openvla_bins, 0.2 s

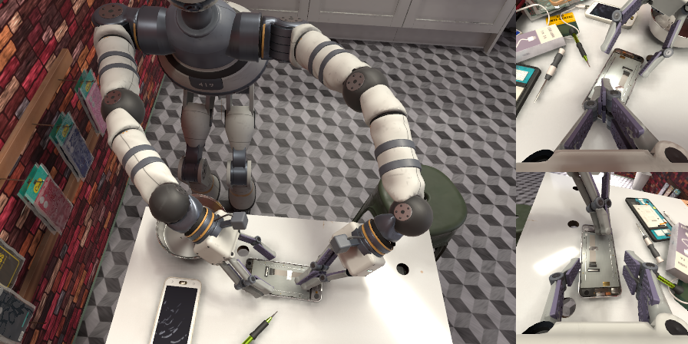R 12 193 740, 72 60 34, -20 65 -73, 71. L 97 210 727, -68 60 43, -33 -77 55, 0. Camera 745, 2 -59 -81

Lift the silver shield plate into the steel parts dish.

128 129 130 128 128 128 151 128 128 128 128 128 128 0
